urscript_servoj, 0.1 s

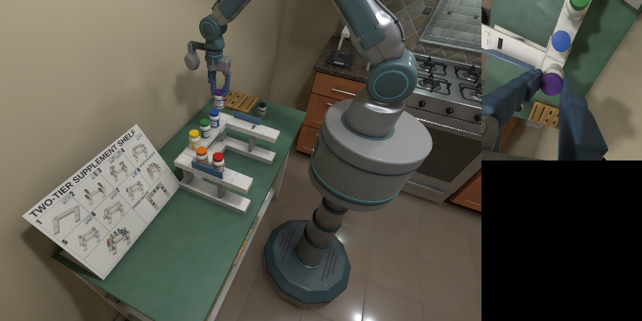R joints -3 41 96 0 42 83, 616 27 283, 1 0 -100, 99 16 1, 34. Torso joints 434. Base. Camera 124 814 844, 29 -63 -72, -89 -45 4
servoj([-0.0465, 0.7140, 1.6791, -0.0002, 0.7336, 1.4559])
rq_move(159)
set_torso([0.434])
set_base([0.000, 0.000, 0.0000])

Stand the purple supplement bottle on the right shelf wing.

servoj([-0.0431, 0.6192, 1.8479, -0.0007, 0.6699, 1.3705])
rq_move(187)
set_base([0.000, 0.000, -0.0001])
